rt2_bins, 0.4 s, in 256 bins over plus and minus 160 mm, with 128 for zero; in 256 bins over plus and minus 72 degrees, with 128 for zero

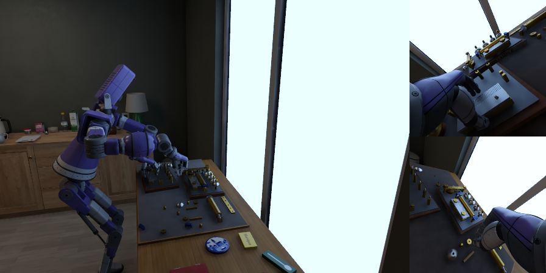R 471 -427 205, 0 0 -100, 87 50 0, 0, tips 15 42 124, 17 54 126, 7 44 68, -10 41 60. L 335 -101 75, 9 1 -100, -99 -11 -9, 60, tips 15 -8 125, 23 -82 125, 6 -84 126, -10 -41 60. Base. Camera 294 -1657 748, 24 93 -27, 97 -25 0

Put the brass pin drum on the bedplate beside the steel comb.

0 128 128 128 128 128 128 255 128 128 128 128 128 128 128 128 128 128 128 128 128 128 128 128 128 128 95 128 127 127 128 131 128 128 128 127 128 128 130 128 128 128
